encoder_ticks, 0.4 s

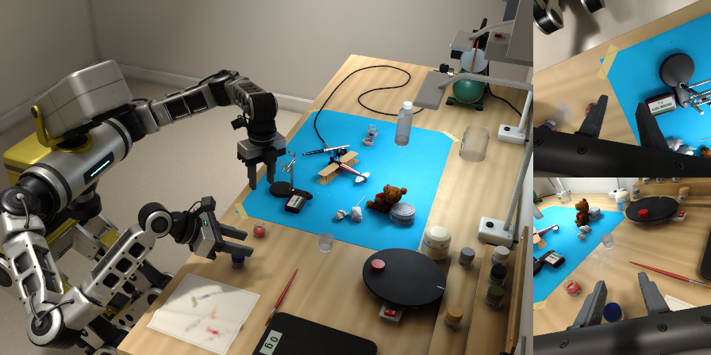R joints 63 37 -41 112 -123 69 20, 545 -79 93, 68 54 -49, 62 -78 0, 45. L joints 112 28 -90 77 -73 105 -164, 490 142 102, 0 0 -100, 57 82 0, 41. Torso joints 155. Camera 972 -964 935, -32 76 -56, 92 39 1
2761,2469,1579,3324,647,2831,2276,45,3325,2369,1027,2922,1220,3241,182,41,155

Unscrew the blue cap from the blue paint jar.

2585,2582,1650,3522,590,2741,2329,45,3325,2369,1027,2922,1220,3241,182,41,155
